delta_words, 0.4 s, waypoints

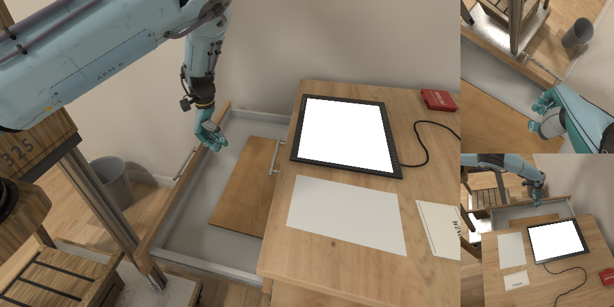R -50 536 674, 63 74 -25, -69 68 27, 19, tips 15 29 124, 21 62 125, 4 64 125, -12 62 122, -27 65 110. Camera 1290, -2 65 76, 100 3 0

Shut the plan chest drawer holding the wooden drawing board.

R left 55 up 9 away 87 tipnear 2 cw 4 tipright 5 close 14t500509500i500495500m500492500r500493500l500491500
